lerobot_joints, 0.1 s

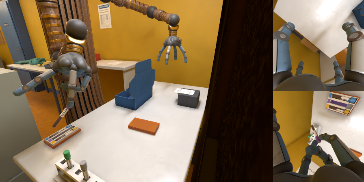R joints 24 -4 -6 121 -21 -94 -83, 522 -490 193, 21 -45 -87, 55 79 -28, 106, tips 0 -151 152, 16 0 181, 0 -26 114, -16 0 181. L joints 61 76 -108 104 -108 76 -43, 626 333 225, 0 0 -100, 0 -100 0, 195, tips 0 110 179, 110 0 179, 0 -110 179, -110 0 179. Torso joints 564. Base. Camera 968 -741 401, -50 79 -36, 85 52 -4
{"right_j1.pos": 24.1, "right_j2.pos": -4.1, "right_j3.pos": -5.7, "right_j4.pos": 120.6, "right_j5.pos": -21.4, "right_j6.pos": -94.3, "right_j7.pos": -83.4, "right_grip.pos": 54, "right_thumb_x.pos": 0.0, "right_thumb_y.pos": -151.4, "right_thumb_z.pos": 151.9, "right_index_x.pos": 15.7, "right_index_y.pos": -0.2, "right_index_z.pos": 181.1, "right_middle_x.pos": 0.0, "right_middle_y.pos": -26.1, "right_middle_z.pos": 113.6, "right_ring_x.pos": -16.0, "right_ring_y.pos": -0.2, "right_ring_z.pos": 181.2, "left_j1.pos": 60.7, "left_j2.pos": 76.3, "left_j3.pos": -108.5, "left_j4.pos": 103.7, "left_j5.pos": -108.2, "left_j6.pos": 75.9, "left_j7.pos": -42.5, "left_grip.pos": 100, "left_thumb_x.pos": 0.0, "left_thumb_y.pos": 109.8, "left_thumb_z.pos": 178.8, "left_index_x.pos": 109.9, "left_index_y.pos": 0.0, "left_index_z.pos": 178.8, "left_middle_x.pos": 0.0, "left_middle_y.pos": -109.9, "left_middle_z.pos": 178.8, "left_ring_x.pos": -109.9, "left_ring_y.pos": 0.0, "left_ring_z.pos": 178.8, "t1.pos": 564.1, "forward.pos": 0.0, "left.pos": 0.0, "turn_left.pos": 0.0}

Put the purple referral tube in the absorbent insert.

{"right_j1.pos": 20.6, "right_j2.pos": -11.0, "right_j3.pos": -7.3, "right_j4.pos": 120.2, "right_j5.pos": -31.4, "right_j6.pos": -91.4, "right_j7.pos": -88.8, "right_grip.pos": 54, "right_thumb_x.pos": 0.0, "right_thumb_y.pos": -151.7, "right_thumb_z.pos": 151.5, "right_index_x.pos": 8.5, "right_index_y.pos": 0.2, "right_index_z.pos": 178.4, "right_middle_x.pos": 0.0, "right_middle_y.pos": -25.6, "right_middle_z.pos": 114.0, "right_ring_x.pos": -8.4, "right_ring_y.pos": 0.3, "right_ring_z.pos": 178.5, "left_j1.pos": 60.7, "left_j2.pos": 76.3, "left_j3.pos": -108.5, "left_j4.pos": 103.6, "left_j5.pos": -108.2, "left_j6.pos": 75.8, "left_j7.pos": -42.5, "left_grip.pos": 100, "left_thumb_x.pos": 0.0, "left_thumb_y.pos": 109.8, "left_thumb_z.pos": 178.8, "left_index_x.pos": 109.9, "left_index_y.pos": 0.0, "left_index_z.pos": 178.8, "left_middle_x.pos": 0.0, "left_middle_y.pos": -109.9, "left_middle_z.pos": 178.8, "left_ring_x.pos": -109.9, "left_ring_y.pos": 0.0, "left_ring_z.pos": 178.8, "t1.pos": 564.1, "forward.pos": -0.1, "left.pos": -0.1, "turn_left.pos": 0.0}
